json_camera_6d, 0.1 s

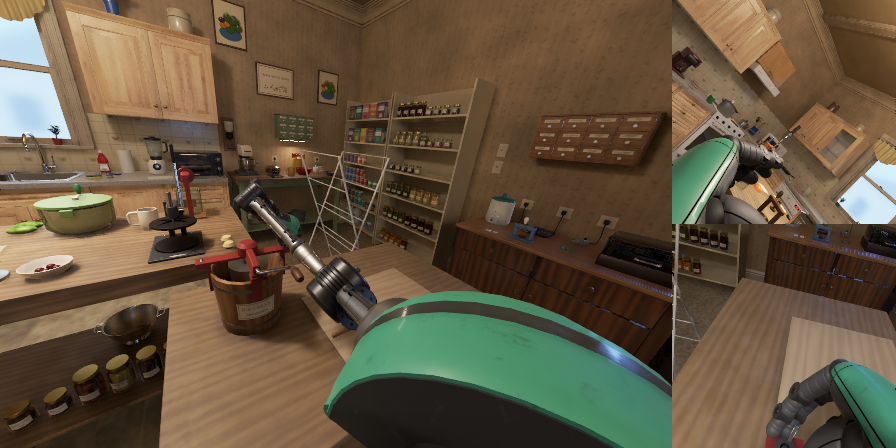R -169 53 756, -21 71 67, 93 -7 37, 12, tips 3 33 123, 23 55 124, 8 63 127, -10 42 58, -21 41 53. L -569 120 -23, -44 -42 79, 83 13 54, 96, tips 15 12 123, 21 -106 124, 4 -106 125, -13 -107 122, -28 -104 102. Base. Head -60 18. Camera 1386, 7 -93 -35
{"right": {"position": [-0.169, 0.053, 0.756], "rotation": [-0.309, -0.698, 0.646, 0.927, -0.067, 0.370], "gripper": 0.012, "thumb": [0.003, 0.033, 0.123], "index": [0.023, 0.055, 0.124], "middle": [0.008, 0.063, 0.127], "ring": [-0.010, 0.042, 0.058], "little": [-0.021, 0.041, 0.053]}, "left": {"position": [-0.569, 0.120, -0.023], "rotation": [0.328, -0.897, -0.297, 0.834, 0.127, 0.537], "gripper": 0.096, "thumb": [0.015, 0.012, 0.123], "index": [0.021, -0.106, 0.124], "middle": [0.004, -0.106, 0.125], "ring": [-0.013, -0.107, 0.122], "little": [-0.028, -0.104, 0.102]}, "base": [0.000, 0.000, 0.000], "head": [-1.048, 0.320]}

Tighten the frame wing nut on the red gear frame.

{"right": {"position": [-0.165, 0.056, 0.756], "rotation": [-0.302, -0.685, 0.663, 0.932, -0.064, 0.358], "gripper": 0.016, "thumb": [0.014, 0.030, 0.124], "index": [0.024, 0.065, 0.125], "middle": [0.007, 0.065, 0.125], "ring": [-0.010, 0.041, 0.061], "little": [-0.021, 0.040, 0.056]}, "left": {"position": [-0.569, 0.120, -0.024], "rotation": [0.328, -0.897, -0.297, 0.834, 0.127, 0.537], "gripper": 0.096, "thumb": [0.015, 0.012, 0.123], "index": [0.021, -0.106, 0.124], "middle": [0.004, -0.106, 0.125], "ring": [-0.013, -0.107, 0.122], "little": [-0.028, -0.104, 0.102]}, "base": [0.000, 0.000, 0.000], "head": [-1.046, 0.320]}
